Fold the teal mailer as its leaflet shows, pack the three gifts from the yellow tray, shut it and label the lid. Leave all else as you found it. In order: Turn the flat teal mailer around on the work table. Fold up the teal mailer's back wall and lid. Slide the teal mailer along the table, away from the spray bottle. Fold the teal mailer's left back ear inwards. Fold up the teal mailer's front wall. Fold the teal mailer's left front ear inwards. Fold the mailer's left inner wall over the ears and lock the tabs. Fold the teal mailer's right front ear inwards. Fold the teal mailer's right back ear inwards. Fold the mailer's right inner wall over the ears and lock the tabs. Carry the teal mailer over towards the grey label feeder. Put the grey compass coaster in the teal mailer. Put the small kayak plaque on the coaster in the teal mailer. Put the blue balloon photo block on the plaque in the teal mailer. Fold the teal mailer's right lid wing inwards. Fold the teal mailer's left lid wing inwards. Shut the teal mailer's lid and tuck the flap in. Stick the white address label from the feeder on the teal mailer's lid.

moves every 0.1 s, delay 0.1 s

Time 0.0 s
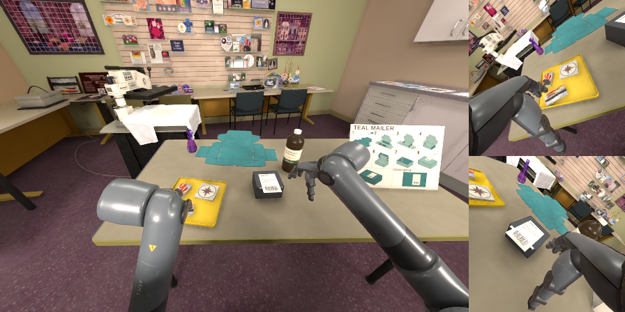C533 R565608360500600499476501597096t517487622i529606624m506607625r482607621e606604268 L454604324501600500525500403096t517513622i529394623m506393625r482393621e450626250 E485534

hold
E491500
E467499
E434497
E402496
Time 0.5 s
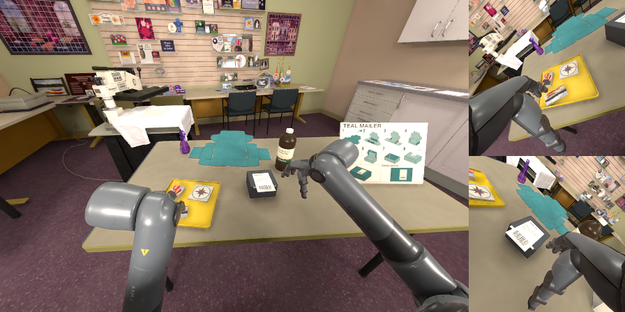C533 R555608364501600500469501595096t517487622i529606624m506607625r482607621e603604276 L446604320501600500532500405096t517513622i529394623m506393625r482393621e448627246 E481533

E379495
E370495
E377495
E398496
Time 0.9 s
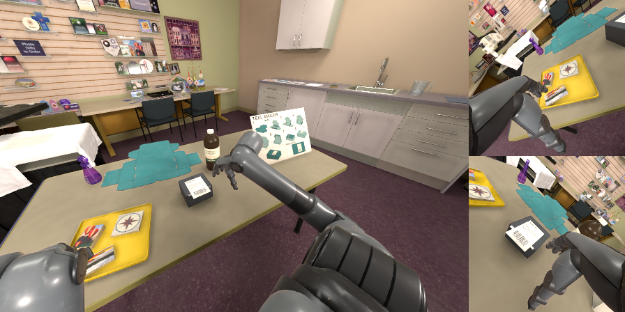C532 R482608374501600500426501567096t517487622i529606624m506607625r482607621e568605321 L409605282501600500574500433096t517513622i529394623m506393625r482393621e447627219 E452532

E432497
hold
hold
hold
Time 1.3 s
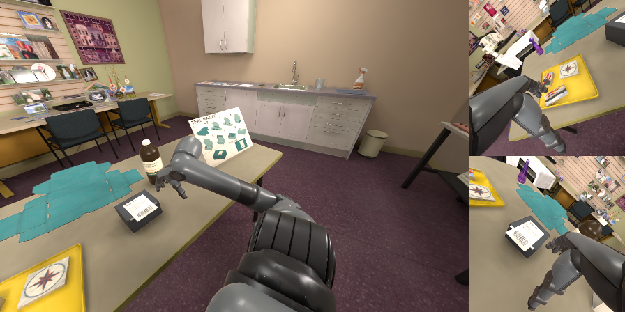C531 R441608362501600500410501543096t517487622i529606624m506607625r482607621e538605336 L398605254501600500591500458096t517513622i529394623m506393625r482393621e453627204 E435532

hold
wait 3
E508502
E529507
E560515
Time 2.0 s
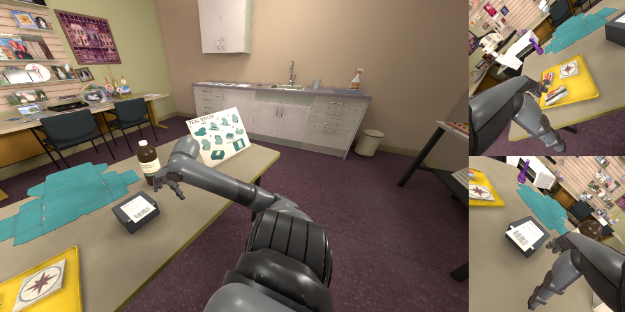C531 R440608362501600500410501543096t517487622i529606624m506607625r482607621e538605337 L398605253501600500591500458096t517513622i529394623m506393625r482393621e453627204 E435532

E593522
E620529
E640533
E648536
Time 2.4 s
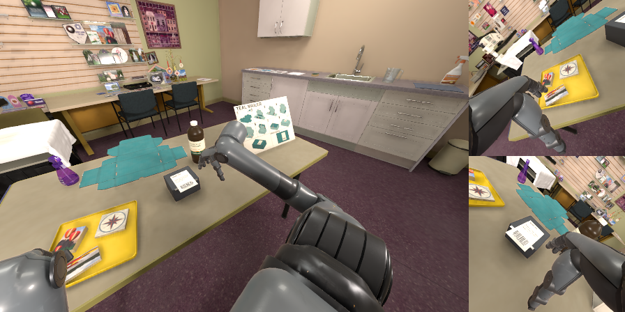C536 R488607375501600500429501571096t517487622i529606624m506607625r482607621e572603318 L412603287501600500571500430096t517513622i529394623m506393625r482393621e447626221 E454536

E645535
E631532
E607526
E575518
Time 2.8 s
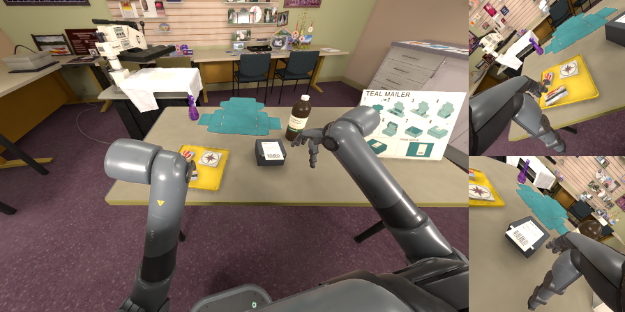C545 R576604355500600499485501599096t517487622i529606624m506607625r482607621e609600259 L462600329501600500516500401096t517513622i529394623m506393625r482393621e452623256 E491545

hold
hold
hold
hold
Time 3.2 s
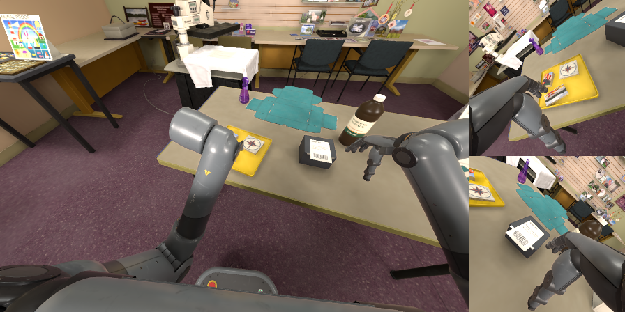C548 R605603332500600499510501599096t517487622i529606624m506607625r482607621e613599231 L488599336501600500490500400096t517513622i529394623m506393625r482393621e459622268 E505549

hold
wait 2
R500498500 L500498500
R500493500e500493500 L500493500e500493500
R500485500e500484500 L500485500e500484499
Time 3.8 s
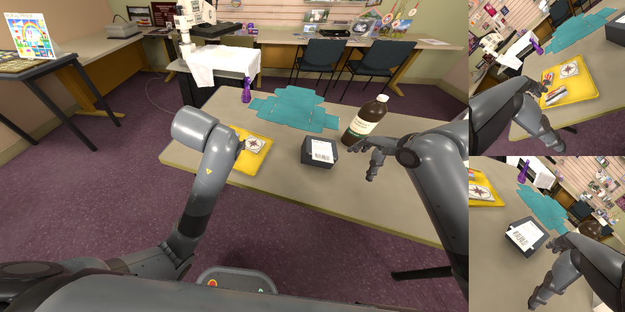C548 R605602331500600499511501599096t517487622i529606624m506607625r482607621e613599231 L489599336500600500490500401096t517513622i529394623m506393625r482393621e460622268 E506549

R500478500e500479500 L500478500e500479500
R500475499e501478501 L499475499e501478503
R500475500e501479502 L499476500e502478503
R500479500e500480500 L500480500e500480500
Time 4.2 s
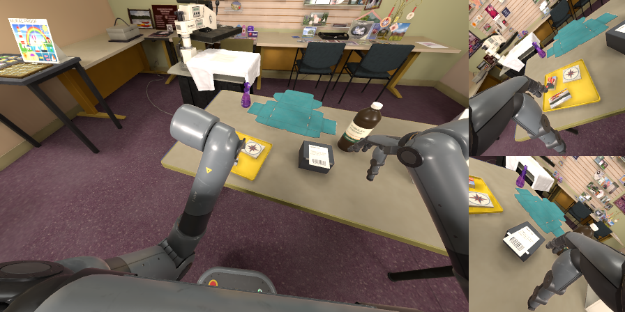C548 R605601331500600499511501599096t517487622i529606624m506607625r482607621e613600231 L489598336501600500490500401096t517513622i529394623m506393625r482393621e460622269 E506549

R500487500e498482497 L500487500e497483495
hold
hold
hold
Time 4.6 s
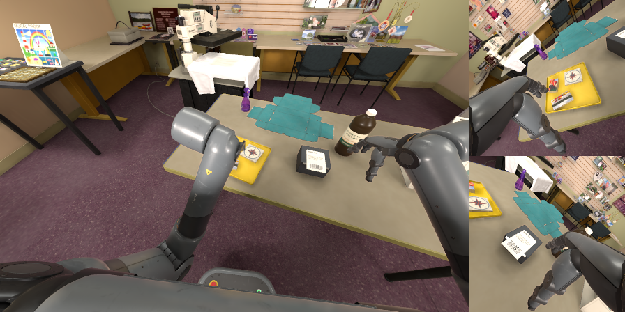C548 R605603332500600499511501599096t517487622i529606623m506607625r482607621e613599231 L489599336500600500490500401096t517513622i529394623m506393625r482393621e460622268 E506549

hold
hold
hold
B501500496
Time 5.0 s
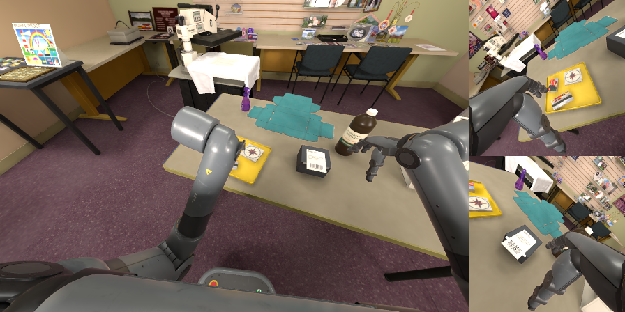C548 R605603331500600499511501599096t517487622i529606623m506607625r482607621e613599231 L489599336500600500490500401096t517513622i529394623m506393625r482393621e460622268 E506549

B501500490
B502500483
B503500477
L501499500 B504500471
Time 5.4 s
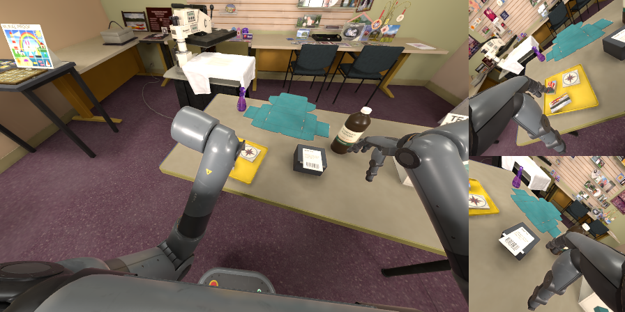C548 R605602332500600499511501599096t517487622i529606623m506607625r482607621e613599232 L489599336501600500490500401096t517513622i529394623m506393625r482393621e459622267 E506549

B505500466
R501500499 B506500461
B506500456
B507500451
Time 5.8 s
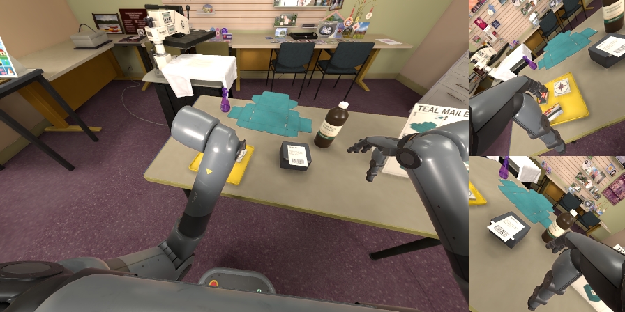C548 R606603331500600499511501599096t517487622i529606623m506607625r482607621e613599232 L489599336501600500490500401096t517513622i529394623m506393625r482393621e459621267 E506549

L501500499 B508500446
B508500442
B509499437
B510499433
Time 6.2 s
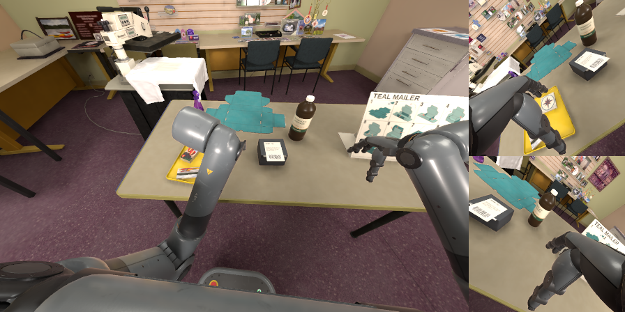C548 R606603331500600499511501599096t517487622i529606623m506607625r482607621e613599233 L489599336501600500490500401096t517513622i529394623m506393625r482393621e459621266 E506549

B510499430
B510499427
R500499499 B511499424
B512499421
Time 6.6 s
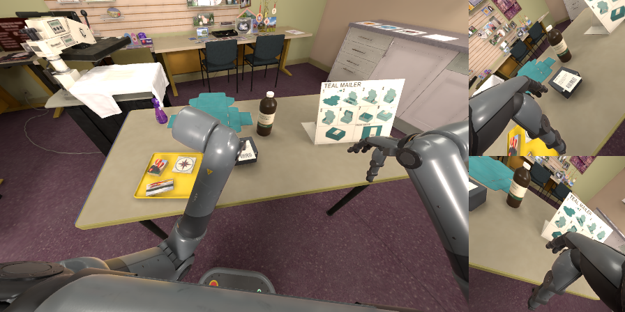C548 R606603331500600499511501599096t517487622i529606623m506607625r482607621e612599233 L489599336501600500490500401096t517513622i529394623m506393625r482393621e458621266 E506549

B512499419
B512499417
R501500499 B512499416
B512499416
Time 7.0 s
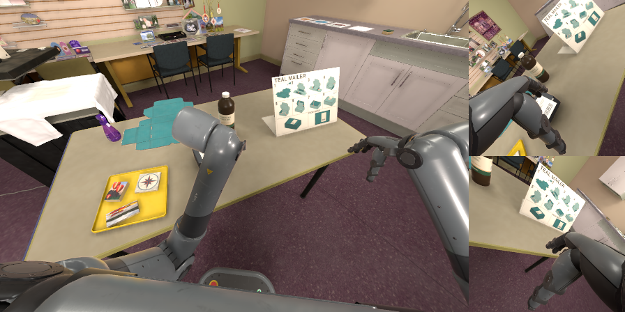C548 R606602331500600499511501599096t517487622i529606623m506607625r482607621e612599233 L489599336501600500490500401096t517513622i529394623m506393625r482393621e458621266 E506549

R500500500 B512499416
L500500500 B512499415
B512499416
B512499417
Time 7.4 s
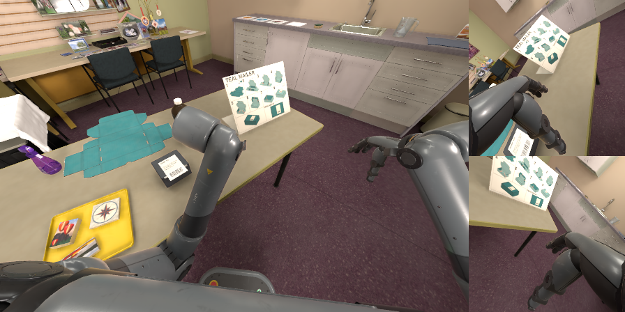C548 R606603331500600499511501599096t517487622i529606623m506607625r482607621e612599233 L489599336500600500490500401096t517513622i529394623m506393625r482393621e458621266 E506549

B511499418
B511499421
B511499423
B511499425
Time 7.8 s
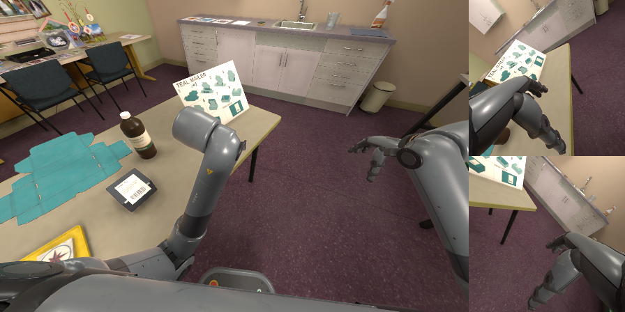C548 R606602331500600499511501599096t517487622i529606623m506607625r482607621e612599233 L489599336500600500490500401096t517513622i529394623m506393625r482393621e458621266 E506549

B510499428
B510499432
B509499437
B509499440
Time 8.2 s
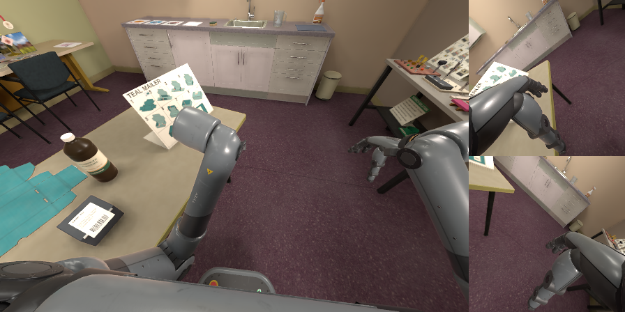C548 R606602331500600499511501599096t517487622i529606623m506607625r482607621e612599233 L489599336500600500490500401096t517513622i529394623m506393625r482393621e458621267 E506549

R499500500 B508499445
B507499449
B506499454
R499499500 B506499459
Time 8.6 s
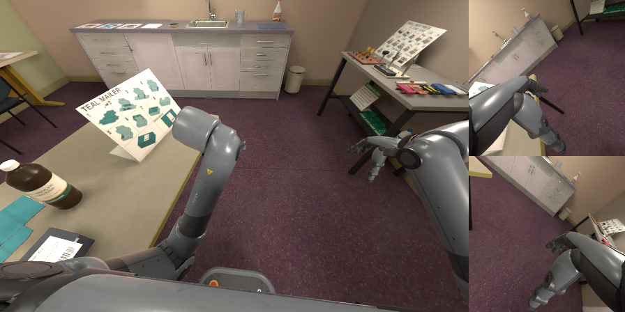C548 R606603331500600499511501599096t517487622i529606623m506607625r482607621e612599232 L489599336500600500490500401096t517513622i529394623m506393625r482393621e459621267 E506549

L499499500 B506499464
B505499470
L499500500 B503499476
B502499481
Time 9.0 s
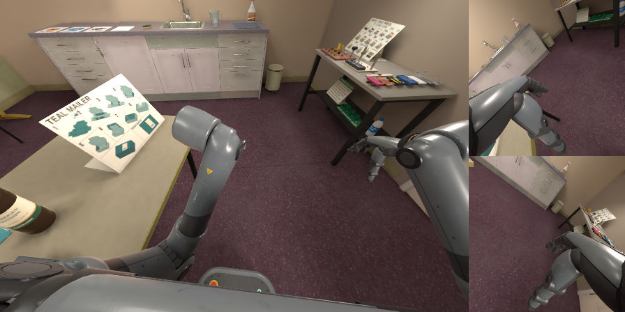C548 R605603331500600499511501599096t517487622i529606623m506607625r482607621e613599231 L489599336500600500490500401096t517513622i529394623m506393625r482393621e459621267 E506549

R499499500 B502499486
L499500500 B501499492
B501499498
B504499500
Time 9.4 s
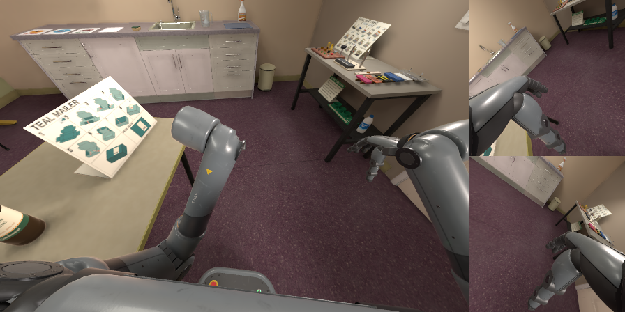C548 R605602331500600499511501599096t517487622i529606623m506607625r482607621e613599231 L489599336500600500490500401096t517513622i529394623m506393625r482393621e460621268 E506549

B509499501
B514499501
B520499503
B525499504
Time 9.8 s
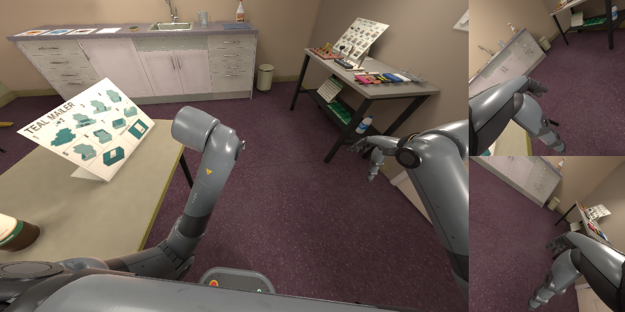C548 R605602332500600499511500599096t517487622i529606623m506607625r482607621e613599230 L489599336501600500490500401096t517513622i529394623m506393625r482393621e459622267 E506549

B529500506
B534500508
B539500507
B543500507
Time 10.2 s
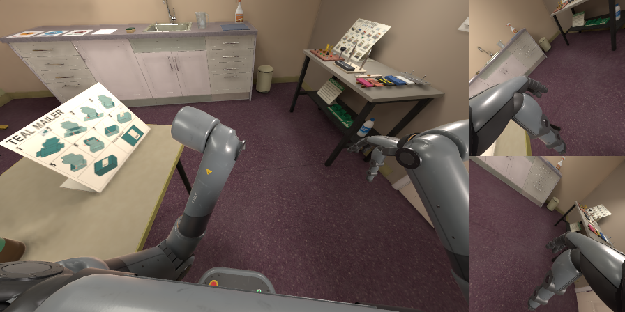C548 R605602332500600500511500599096t517487622i529606623m506607625r482607621e613599229 L489599337501600500490500401096t517513622i529394623m506393625r482393621e459622266 E506549

B547501507
B550501507
B554501505
B558501503
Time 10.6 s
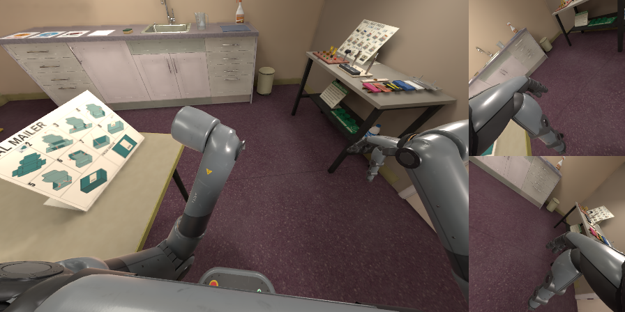C548 R605602332500600499511501599096t517487622i529606623m506607625r482607621e613599228 L489599336500600500490500401096t517513622i529394623m506393625r482393621e459622265 E506549

B561501503
B564501502
B566501502
B568501501
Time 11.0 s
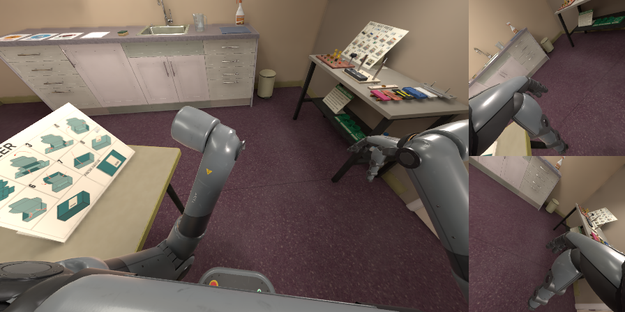C548 R605602331500600499511501599096t517487622i529606623m506607625r482607621e612599227 L489599336500600500490500401096t517513622i529394623m506393625r482393621e459621264 E506549

B570501500
B572501500
B572501499
B573501498
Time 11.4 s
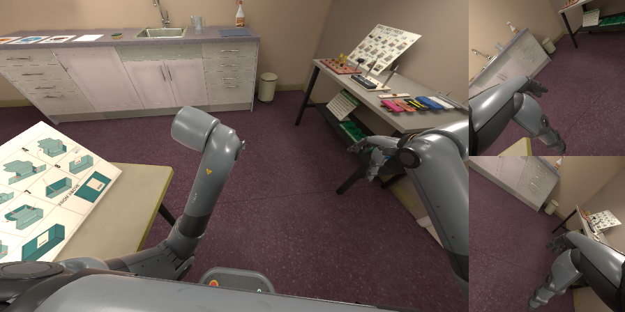C548 R605602331500600499511501599096t517487622i529606623m506607625r482607621e612599227 L489599336500600500490500401096t517513622i529394623m506393625r482393621e459622264 E506549

B573501498
B573501498
B573500497
B572500497
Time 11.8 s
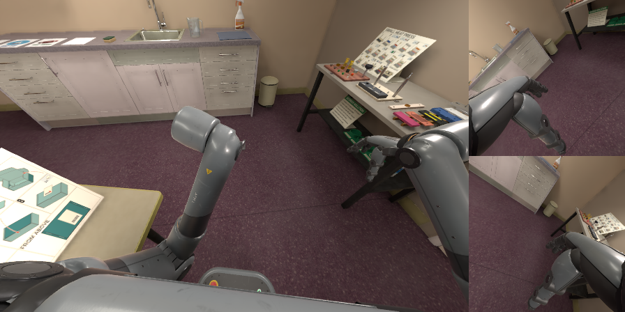C548 R605602331500600499511501599096t517487622i529606623m506607625r482607621e612599227 L489599336500600500490500401096t517513622i529394623m506393625r482393621e459622264 E506549

B571500498
B569500500
B568500500
B565500500
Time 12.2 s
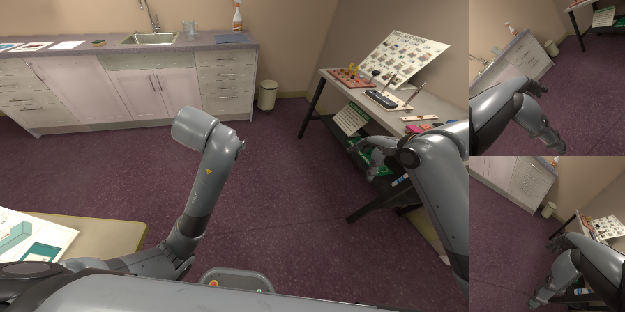C548 R605602331500600499511501599096t517487622i529606623m506607625r482607621e612599227 L489599336500600500490500401096t517513622i529394623m506393625r482393621e459621264 E506549

B562500500
B560500500
B557500500
B553500499
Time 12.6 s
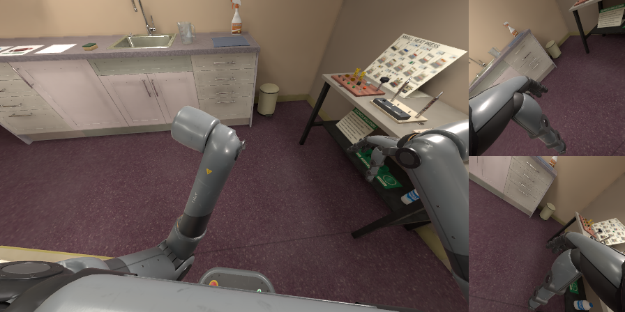C548 R605602331500600499511501599096t517487622i529606623m506607625r482607621e612599228 L489599336500600500490500401096t517513622i529394623m506393625r482393621e459621265 E506549

B549500499
B545500500
B542500500
B538500500
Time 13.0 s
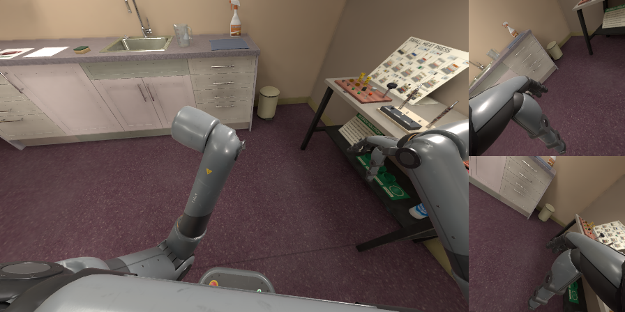C548 R605602331500600499511501599096t517487622i529606623m506607625r482607621e613599228 L489599336500600500490500401096t517513622i529394623m506393625r482393621e459621266 E506549

B533500500
B528500500
B523500500
B518500500
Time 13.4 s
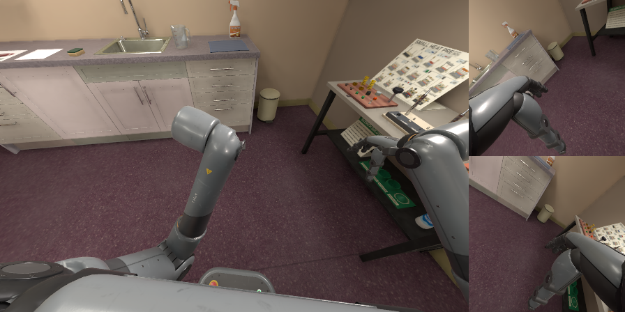C548 R605603331500600499511501599096t517487622i529606623m506607625r482607621e613599229 L489599336500600499490500401096t517513622i529394623m506393625r482393621e459621266 E506549

B513500500
B508500500
B504500501
B503500504
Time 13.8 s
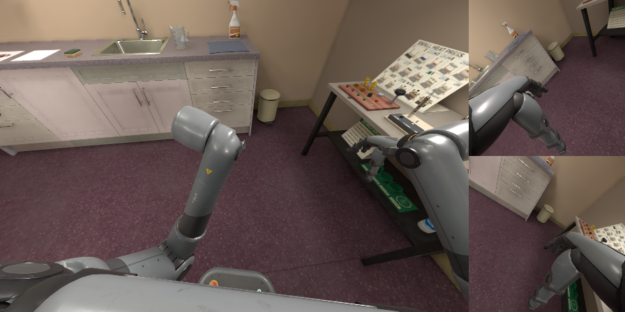C548 R605603331500600499511501599096t517487622i529606623m506607625r482607621e613599230 L489599336500600499490500401096t517513622i529394623m506393625r482393621e460621268 E506549

B505500510
B509501517
B513501525
R498501502 B517501530
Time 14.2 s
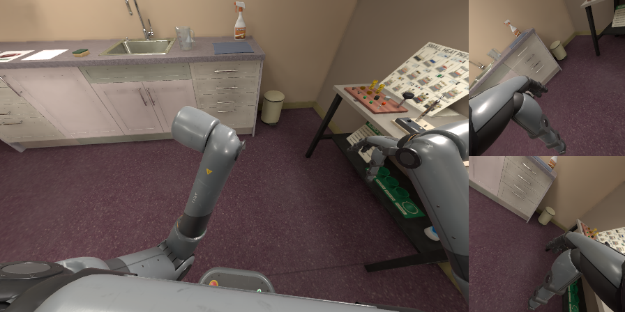C548 R605602332500600500511500599096t517487622i529606623m506607625r482607621e613599229 L489599337500600500490500401096t517513622i529394623m506393625r482393621e460622268 E506549

B521501535
L499500500 B525501541
R500500501 B528502547
R499500502 B531502553
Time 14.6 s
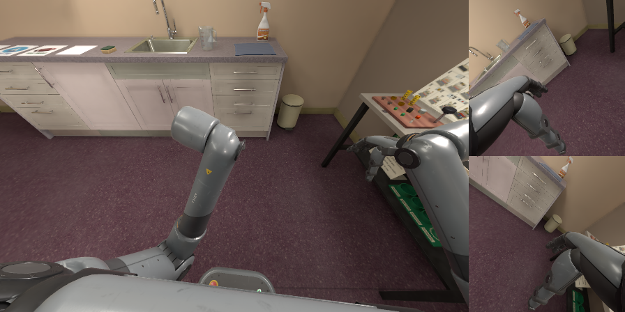C548 R605602332500600500511500599096t517487622i529606623m506607625r482607621e613599227 L489599336500600500490500401096t517513622i529394623m506393625r482393621e460622268 E506549

B534502557
B536502560
L499500500 B538503566
B541503570
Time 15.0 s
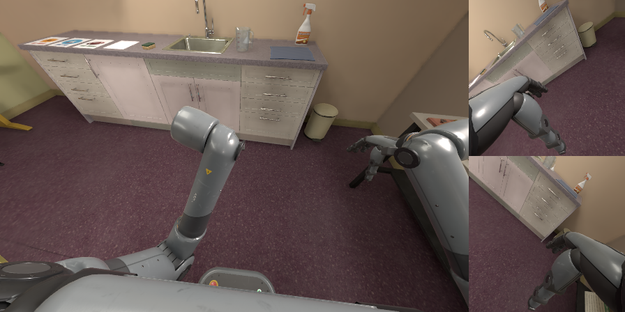C548 R605603332500600499511501599096t517487622i529606623m506607625r482607621e613599226 L488599336500600500490500401096t517513622i529394623m506393625r482393621e460622267 E506549

B543503573
B545503575
B546504578
L499500500 B546504580
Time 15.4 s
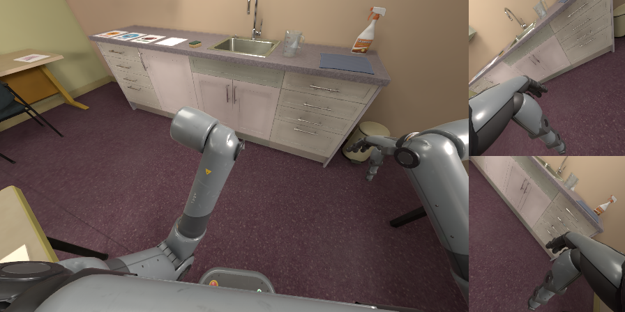C548 R605603332500600499511501599096t517487622i529606623m506607625r482607621e613599225 L488599336500600500490500401096t517513622i529394623m506393625r482393621e460622266 E506549

B547504581
B548504581
B548504582
R499500501 B547505582
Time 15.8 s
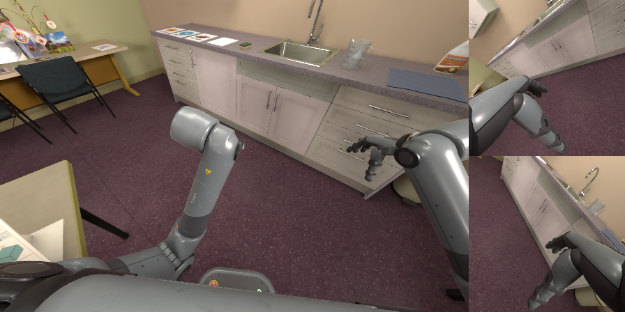C548 R605603332500600499511501599096t517487622i529606623m506607625r482607621e613599225 L488599336500600500490500401096t517513622i529394623m506393625r482393621e460622267 E506549

B547504580
B546504577
B545504574
B544504575
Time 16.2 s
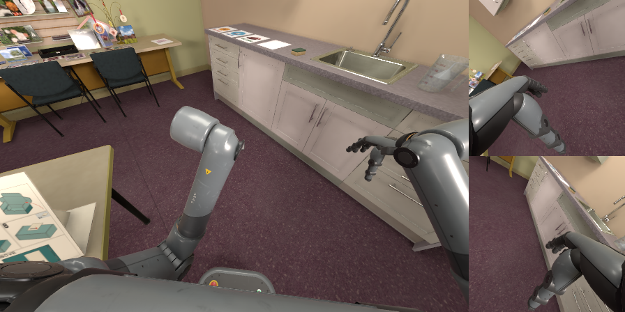C548 R605603332500600499511501599096t517487622i529606623m506607625r482607621e613599225 L488599336500600500490500401096t517513622i529394623m506393625r482393621e461622266 E506549

B541504569
B538504565
B537503561
R500499498 B534503554
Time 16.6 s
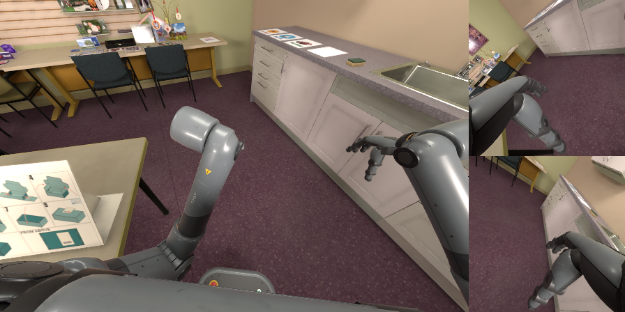C548 R605603332500600499511501599096t517487622i529606623m506607625r482607621e613599226 L488599336500600500490500401096t517513622i529394623m506393625r482393621e460622267 E506549

B531503549
B528502544
B525502536
B522502531
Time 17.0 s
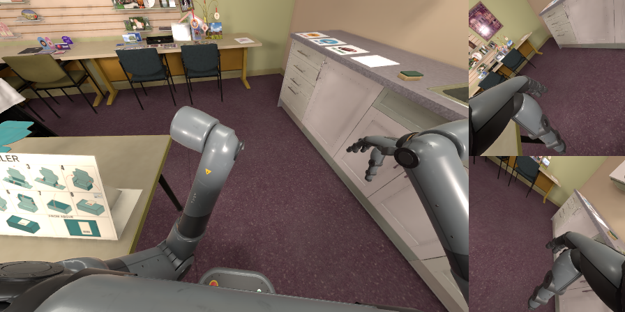C548 R605603332500600499511501599096t517487622i529606623m506607625r482607621e613599228 L488599336501600499490499401096t517513622i529394623m506393625r482393621e460622267 E506549

L501499499 B518501526
R501500499 B514501518
B510501514
R501499498 L501499499 B506501510
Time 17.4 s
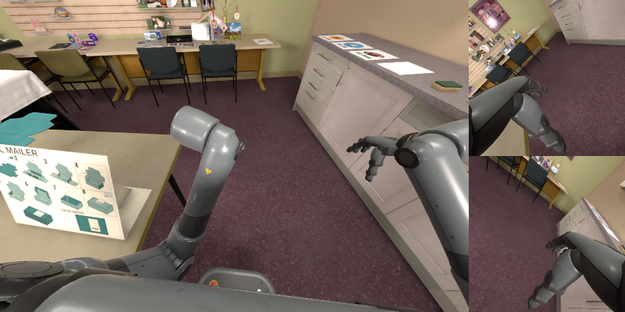C548 R605603331500600499511501599096t517487622i529606623m506607625r482607621e613599229 L489599336501600499490500401096t517513622i529394623m506393625r482393621e460621267 E506549

hold
B503501502
B507501502
B513501501
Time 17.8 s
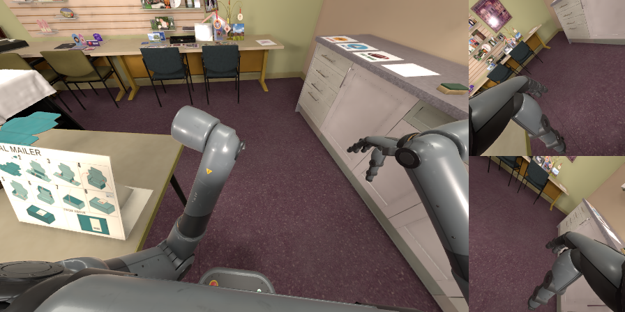C548 R605602332500600500511500599096t517487622i529606623m506607625r482607621e613599231 L489599337500600500490500401096t517513622i529394623m506393625r482393621e460622269 E506549

B520501498
B526501495
L500501501 B532500491
B537500488
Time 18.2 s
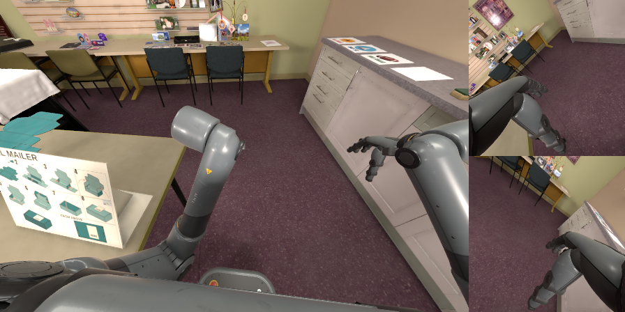C548 R605602332500600499511501599096t517487622i529606623m506607625r482607621e613599229 L489599336501600500490500401096t517513622i529394623m506393625r482393621e460621267 E506549

B542499488
B547499488
B551499489
B555498491
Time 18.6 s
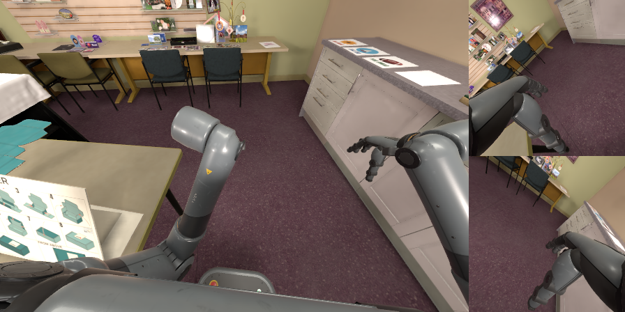C548 R605602332500600499511500599096t517487622i529606623m506607625r482607621e613599228 L489599336501600500490500401096t517513622i529394623m506393625r482393621e459622265 E506549

B560498491
B563498493
B566498496
B568498497
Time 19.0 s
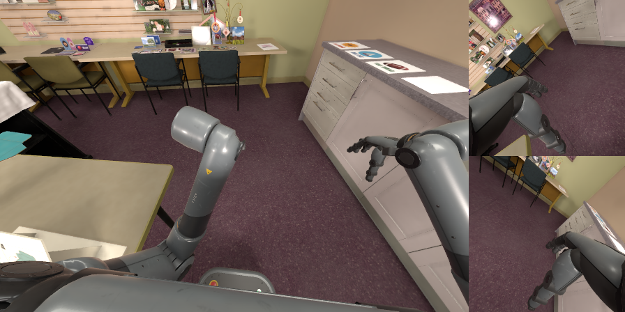C548 R605602332500600499511501599096t517487622i529606623m506607625r482607621e612599227 L489599336500600500490500401096t517513622i529394623m506393625r482393621e459621264 E506549

B570498498
B571498499
B572498500
B572498501
